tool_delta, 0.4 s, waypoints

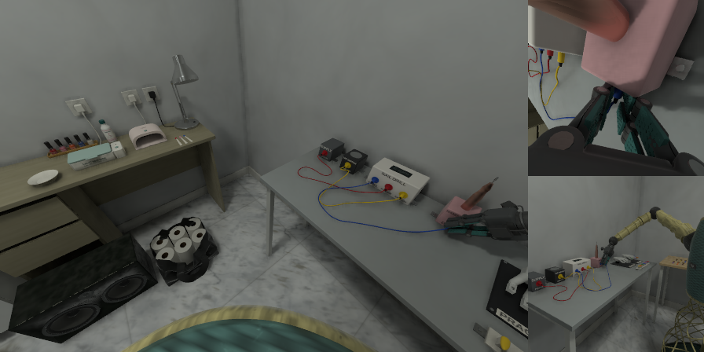R 664 556 382, -38 79 48, 49 62 -62, 16. Base. Camera 604, 0 65 76, 100 0 0

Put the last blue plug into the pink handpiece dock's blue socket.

R499499498500500498512 B500500500
